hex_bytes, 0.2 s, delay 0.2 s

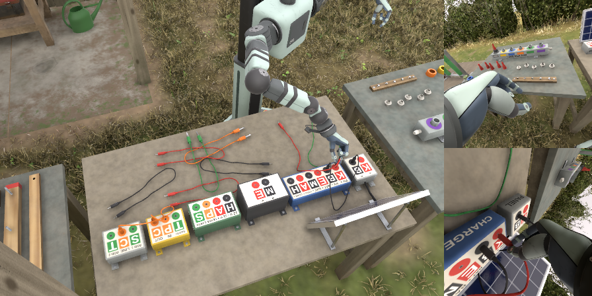R 460 1137 755, -1 60 -80, 96 22 16, 0, tips 13 30 105, 13 48 106, 5 37 62, -8 34 55. L 747 987 1446, -31 84 -44, -82 0 57, 14, tips 13 -20 104, 13 -58 105, 6 -37 62, -9 -34 55. Base. Camera 1238, 0 81 58, 100 0 0

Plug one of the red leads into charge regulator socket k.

83880B81A800800800FFA80E8847C681C77F7C48078007EC8008067E8800800800800800800D3A800800800800800800800800800800800800800800800
